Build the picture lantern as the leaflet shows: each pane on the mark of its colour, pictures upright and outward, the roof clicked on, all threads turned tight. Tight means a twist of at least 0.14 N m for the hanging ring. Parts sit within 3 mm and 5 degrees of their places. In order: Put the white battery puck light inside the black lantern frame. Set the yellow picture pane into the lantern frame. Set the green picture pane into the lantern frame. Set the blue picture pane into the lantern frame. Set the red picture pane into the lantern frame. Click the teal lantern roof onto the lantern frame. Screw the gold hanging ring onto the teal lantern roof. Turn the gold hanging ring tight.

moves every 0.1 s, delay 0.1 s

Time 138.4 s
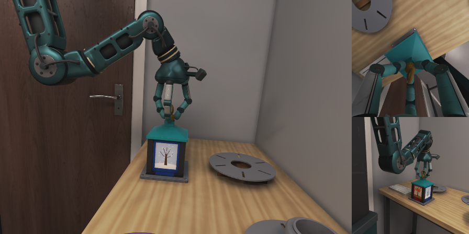C511 R497528390499600501410500455024t500479651i517510651m483510651e423500380

R500500500500446500500t500499501
R501500500500449500500t500505498i491495496m508495496
R501500500501460500500t500511496i484491492m515491493
R500500501501491500500t500512495m514492493
R500500501500522500500t500509496i488493494m511494494
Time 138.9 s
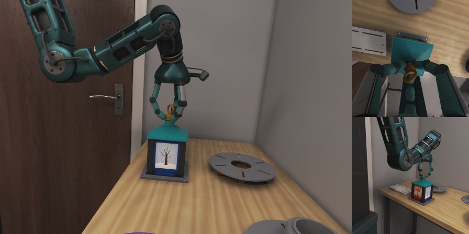C511 R497528390500600500469500405021t500480651i516509651m485509650e431497378

R499500501499545500500t500509496m512493494
R499500500500554500500t500507497i491495495m510494495
R500500500500551499500t500502499i497498499m503498499
R501499500500539499500t500499500i501500500m499500500
R501499500500509499500t500499500m499501500
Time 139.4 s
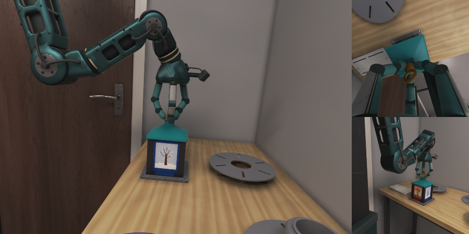C511 R497528390500600500411500455022t500479651i516509651m484509651e422500381

R500500500500478500500
R500501500500456500500
R501500500500447500500t500497501i502501501m500500501
R501500500500449500500t500501500i498499499m501499500
R501500500500460500500t500507498i490494496m509495496
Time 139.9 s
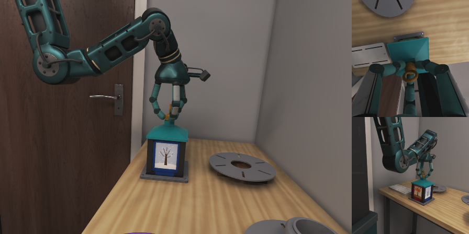C511 R497528390500600500447500415026t500477652i518511652m483510652e429498378

R500500500500491500500t500514494i482490490m517490490
R500499501500523500500t500511495i484491492m514492492
R499500501500545500500t500507497i488493494m511494495
R499499501500554500500t500505498i490494495m510495495
R499499501501551500500t500501500i497498499m503498499
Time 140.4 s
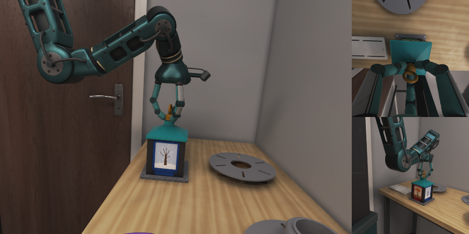C511 R497528390499600500432499427021t500481651i516509651m484509651e424499380

R501499500501540499500t500499500i502501500m499500500
R501500500500509499500i502501500m499501500
R500500500499478500500
R500500500499456500500
R501500500500447500500t500497501i499500501m500500501
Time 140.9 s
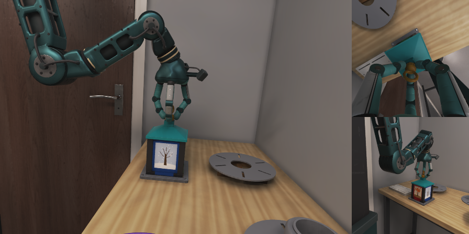C511 R497528390499600500414500449024t500480651i519511651m483510651e423500380

R501500500501449500500t500499501i498499500m501499500
R501500500501461500500t500506498i490494496m509495496
R500500500501491500500t500513495i483490491m516491491
R500500500500522500500t500513494i481489489m518490490
R499500500499545501500
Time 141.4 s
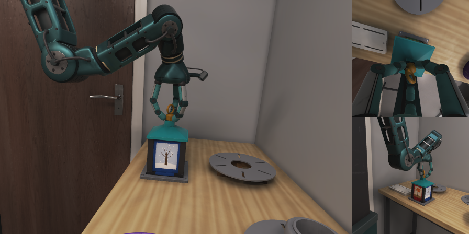C511 R497528390500600500461500408022t500482651i518510652m484509651e429498378

R499499500500554500500t500508496i486492492m513492493
R499499500500551499500t500502499i495497498m505497498
R500499500500540499500t500499500i502501501m499501500
R501499500500509500500t500499500i503502501m498501500
R501500500500478500500
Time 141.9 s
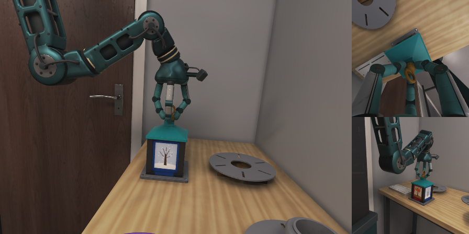C511 R496528390500600500408500460023t500480651i517510652m483510652e422500381

R500500500500456500500
R500500500500447500500t500499501i498499500m500500501
R501500500501449500500t500502501i497498500m501499501
R501500500501460500500
R500500500500491500500t500501499i496497498m503498498
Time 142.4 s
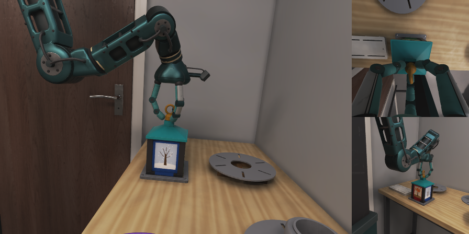C511 R497528390500600500454500411025t500479652i518511653m482510652e429498378

R500500500500523500500t500506497i489494494m511494494
R499500500500545500500t500509495i486492492m514492492
R499500501500554500500t500506497i490494495m510494495
R499499501500552500500t500501500i497498499m503499499
R500499501500540499500t500499501i502501501m498501501
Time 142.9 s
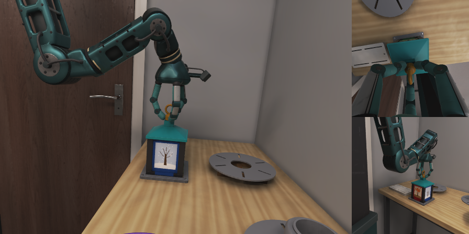C511 R497528390499600500419499442021t500481651i516509651m484509651e423500380

R501499501500510499500t500498501i503502501m497502501
R501500500500479500500t500498500i503502500m497502500
R500500499500456500500
R500500500500446500500t500502500i497498500m502499500
R501500500500448500500t500502500i497498499m502499500
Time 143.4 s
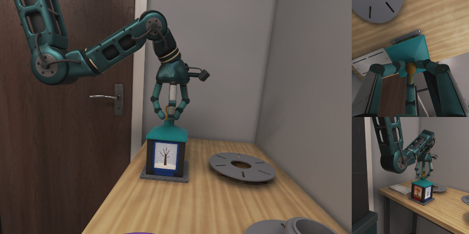C511 R496528390499600500432500427028t500478652i520511652m481511652e427499379

R501500500501461500500t500506498i491495496m509495497
R501500500501492500500t500511495i484491491m515491492
R500500500500523500500t500512495i484491491m515491492
R499499500499545500500t500508496i487493493m511493494
R498499500500554500500t500506497i490494495m510494495
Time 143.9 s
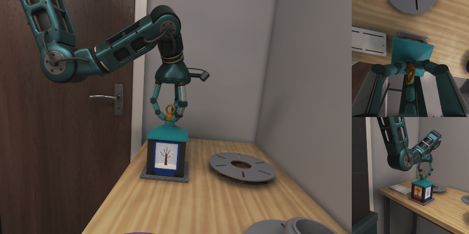C511 R497528390499600500447500415022t500482651i517510652m483510651e427499379

R499499501500551500500t500502499i497498498m503498498
R501499500500539499500t500499500i501501500m499501500
R501499500500509499500t500499500i502501500m498501500
R500500500500478500500t500499500i502501500m498501500
R500500500500456500500t500499500
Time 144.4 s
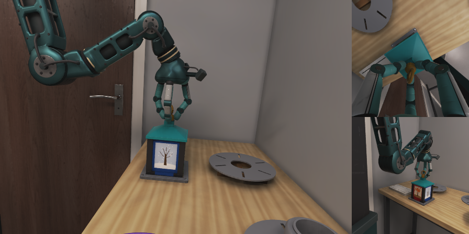C511 R497528390500600500409500459025t500479651i518511651m483510651e422500381

R500500500500446500500t500501501i499500501m500500501
R501500500500449500500t500502501i498499501m502499501
R501500500501458500500i497498501
R501500500501475500500t500503499i496498499m504498499
R500500500t500509496i489493494m511493494
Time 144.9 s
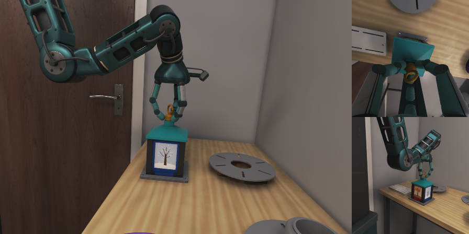C511 R497528390500600500467500406024t500480653i518511653m482510652e431497378

Rt500514493i482490489m518489489
Rt500514493i481489488
R500499500500503500500i480488488m518489489
R500499500500515500500
R499499500500529500500
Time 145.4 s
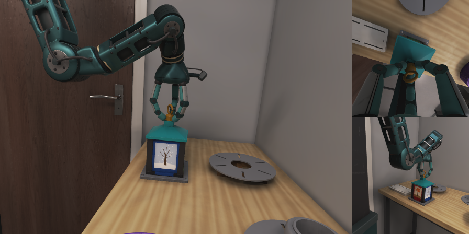C511 R497528390500600500472500404021t500483651i518510652m483510652e431497378

R499499500500542500500m519489489
R499499500500547500500t500509496i484491492m515492492
R499499500500537500500t500503499i495497498m505497498
R499499500500522500500t500499500i501501500m499500500
R500499500500514500500i503502500m499501500
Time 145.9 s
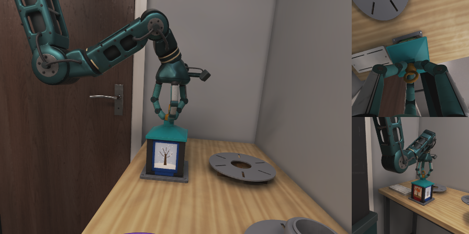C511 R497528390500600500419500441021t500482652i517510652m483510652e423499380

R500499500500512500500t500499499i503502500m498501500
R500500500500512500500t500499499i503502500m498501500
R500500500500508499500t500499499i502501500m498501500
R499500500500492500500t500499500
R499500500499474500500
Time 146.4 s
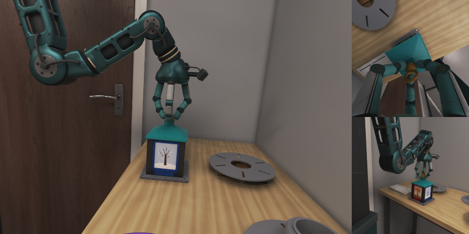C511 R497528390500600500410500456028t500480651i521512652m480511652e422500380

R500500499500459500500
R501500499500452500500t500500501i498499500m502499500
R501500500500454500500t500497501i496498500m504498500
R500500500500464500500
R500500500501492501500t500501500i499499500m501499500
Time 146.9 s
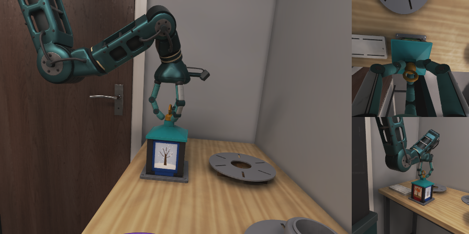C511 R497528390500600499462500407026t500478652i519511652m482510652e431497378

R500500500500521501500t500508498i493496497m506496497
R500500500500541500500t500513495i486492492m514492492
R500499501500549499500t500513494i484491490m516491490
R499499501500546499500t500508496i489493493m511493493
R500499501500535499500t500500499i498499499m502499499
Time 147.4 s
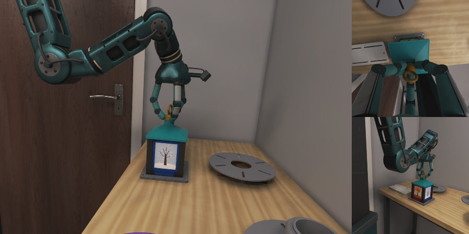C511 R497528390499600500428499431020t500481651i516509651m484509651e425499380

R500499500500508500500t500495501i505503501m496503501
R501499500500480500500t500495501i506503502m495503501
R501500500500460500500i505503501m495503501
R500500500500452500500t500502501i500500501m501499501
R500500500500454500500t500504500i497498500
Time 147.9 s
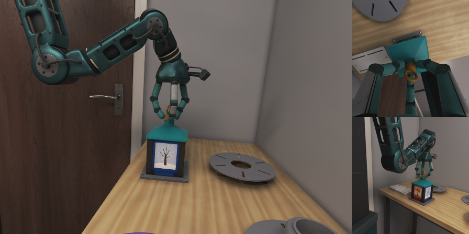C511 R497528390500600500428500430031t500476652i521512652m479512652e425499380

R500500500500464500500t500505500m504498500
R500500500500492500500t500501499i499499499m502499499
R500500500500520500500t500505498i494496497m507496497
R499500500500541501500t500510496i487493494m514492493
R499499500500549500500t500511496i486492494m514492493
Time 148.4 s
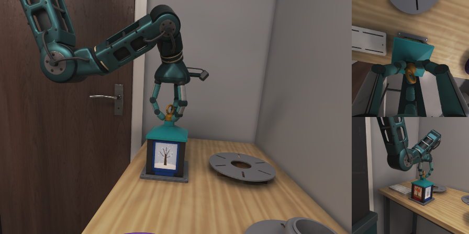C511 R497528390500600499456499410024t500480652i518510652m483510652e429498378

R500499500500546499500t500506497i492495496m509495495
R500499500500535499500t500499499i499500499m501500499
R500500500500508499500t500495501i504503501m496503501
R500500501500480500500t500495501i505503501m495503501
R500500500500460500500i505503501m495503501
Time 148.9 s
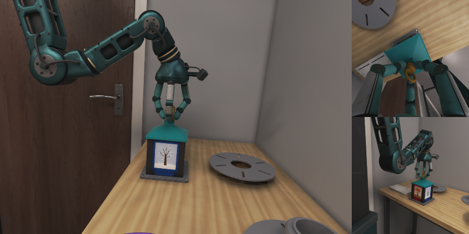C511 R497528390500600500412500452024t500479652i518510652m483510652e422500380

R501500500500452500500t500503500i499499501m502499500
R501500500500454500500t500503499i497499499m503498499
R501500500501464501500t500507497i490495496m510494496
R500500500501492500500t500503500i497498500m503498500
R500499500500521500500t500504499i494497498m505497498
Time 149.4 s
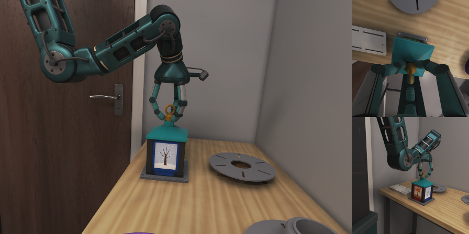C511 R497528390500600500467500406024t500480651i518510652m483510652e431497378

R499500500499541500500t500509496i487492493m513493493
R499500500500549500500i487493493m512493493
R499500500500546500500t500502499i497498499m503498499
R500499500500535499500t500499501i502501501m498501501
R500499500500508499500t500498501i503502501m497502501
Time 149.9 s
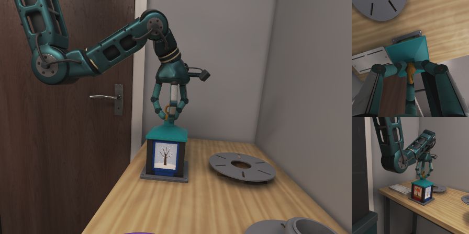C511 R497528390499600500414499448022t500481652i517510652m484509652e422500380

R500500500500480500500t500497500i503502500m497502500
R500500500500460501500i503502500
R501500500500451500500t500503500i498499500m502499500
R501500500500453500500t500502499i497498499m503498499
R500500500501464500500t500507497i491495496m509495496
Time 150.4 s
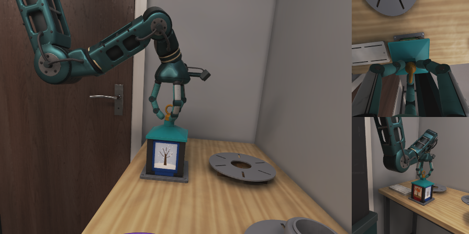C511 R497528390500600499442499418028t500478652i520511652m481511652e427498379

R500500500501493500500t500501501i498499501m502499501
R500500500500521500500t500504499i494497498m505497498
R499500500499540500500t500508496i490494495m511493494
R499500501500549500500t500508496m511494494
R500500501500547500500t500502499i497498499m503498499
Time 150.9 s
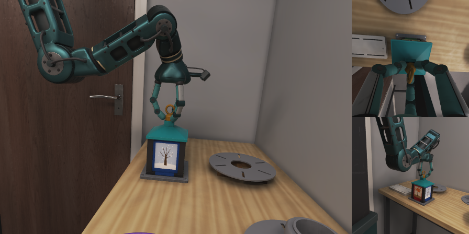C511 R497528390500600499442499418021t500481652i516509651m484509652e427498379

R500499500500537499500t500499501i501501501m498501501
R500499500500509499500t500498501i502501501m497501501
R500500500500480500500t500497500i503501500m497502500
R500500500500460500500t500497500i503502500m497502500
R501500500500451500500t500502500i498499500m503498500
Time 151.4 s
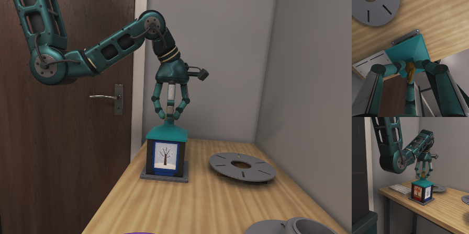C511 R497528390499600500422499437027t500478652i519511652m481511652e425499380

R501500500500454500500t500506498i493496497m508496497
R501500500501464500500t500501500i499499500m501499500
R500500500501492500500t500501499i498499499m502499499
R500500500500521500500t500507497i490494495m510494495
R499500500500541501500t500511496i486492493m515492493
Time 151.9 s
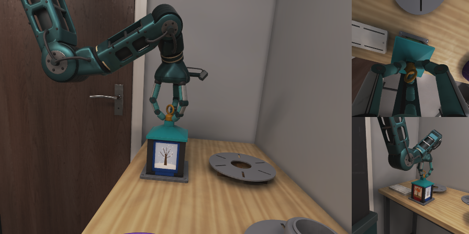C511 R497528390500600500466500406024t500480652i518510652m482510652e431497378

R499500501500548500500t500508497i490494495m510494495
R500499500500546499500t500502499i498499499m502499499
R500499500500536499500t500498500i502501501m498501501
R500500500500509500500t500498500i503502501m497502501
R500500501499480500500t500498500
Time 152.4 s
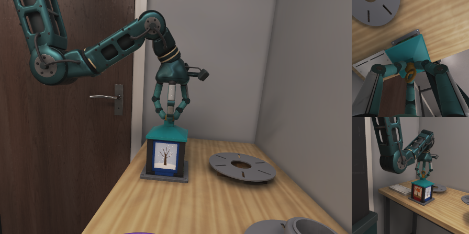C511 R497528390500600500412500453023t500480652i517510652m483510652e422500380

R500500500499459500500t500498500i502501500m498501500
R501500499500451500500t500501501i498499500m502499500
R501500500501454500500t500502499i496498498m505497498
R501500500501462500500t500508497i488493495m512493495
R500499500500478500500t500501500i501500500m501500500
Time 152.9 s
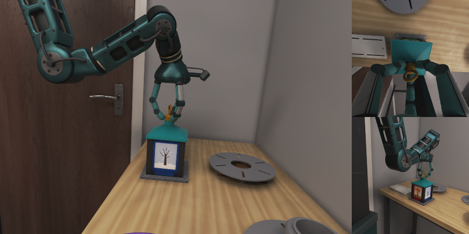C511 R497528390500600500456500410024t500479652i518510652m483510652e429498378

R500499500500492500500t500505498i493496497m506497497
Rt500511496i486492493m512493494
Rm513492493
Rt500512495i485491492m515491492
R500499500500502501500t500515492i481489489m519489488
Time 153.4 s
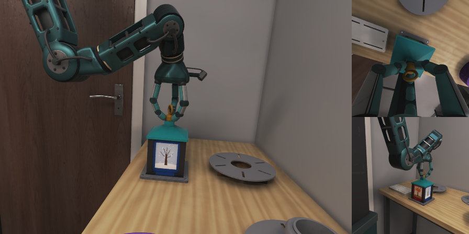C511 R497528390500600500475500403020t500481652i516509651m484509651e432497378

R500500500500504501500t500516492m520488488
hold
R500499500500503500500
R500499500500508500500
R500499500500515500500i481489488
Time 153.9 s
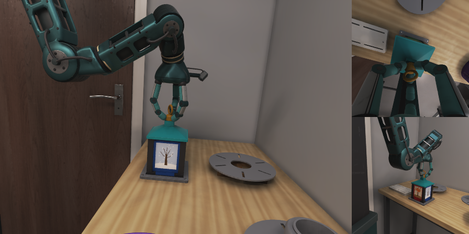C511 R497528390499600500469500405019t500482651i516509651m485509651e431497378

R500499500500518500500
R500500500500519499500
R500499500500519499500
R500499500500519500500
R500499500500519500500
